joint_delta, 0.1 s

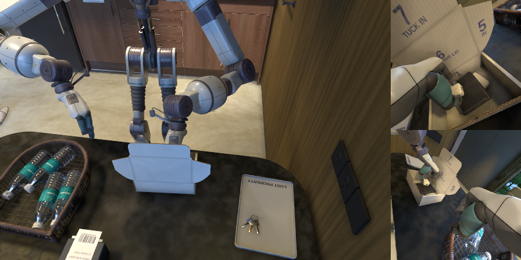R joints 60 61 -73 129 31 -47 43, 546 -122 176, 14 9 -99, 80 58 17, 11, tips 21 36 153, 23 80 155, 8 54 93. L joints 26 35 -29 113 15 -75 39, 617 203 66, -2 0 -100, -100 -1 2, 16, tips 21 -34 152, 23 -84 154, 9 -56 79. Torso joints 537. Base. Camera 1261 335 910, -72 -5 -70, -7 100 0

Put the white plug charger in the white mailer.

R500500500499500501500501t500500500i500501500m500500500 L494499500494495514501485t502484496i502514497m500500500 B500500500
